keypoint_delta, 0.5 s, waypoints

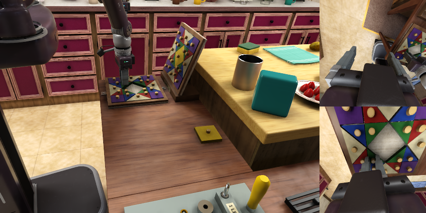R -132 467 892, 1 100 -1, 38 -1 -93, 18. L -174 306 1135, 1 100 0, 42 0 -91, 94. Base. Camera 502, 3 55 83, 100 -5 0

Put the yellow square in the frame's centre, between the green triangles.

R526470477499501499499500499 L502500499497500501497499500 B500500500
